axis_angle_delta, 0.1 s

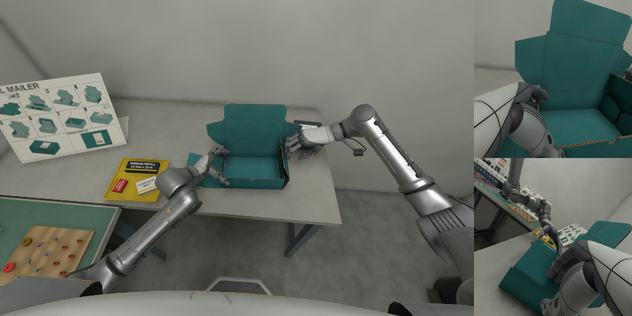R 590 -184 111, -1 36 -93, -3 93 36, 35, tips 14 25 134, 25 77 135, 7 76 135, -11 77 131. L 541 64 66, 12 -70 -71, -99 -9 -8, 104, tips 11 -4 136, 25 -128 125, 8 -128 125, -12 -129 121. Base. Head 3 53. Camera 127 3 709, 59 3 -80, 6 -100 0

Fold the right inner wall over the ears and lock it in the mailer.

right position: -0.2 2.7 -0.3; rotation: 0.98 0.17 0.06 0.7; gripper: 3.6; thumb: 0.0 0.0 0.0; middle: 0.0 0.1 0.0
left position: -0.1 -0.1 -0.4; rotation: -0.34 0.92 -0.20 1.5; gripper: 9.3; thumb: 0.0 -0.4 0.1; middle: -0.8 0.3 0.1; ring: 0.6 1.0 0.4
base: 0.0 0.0 0.0
head: 0.1 0.0
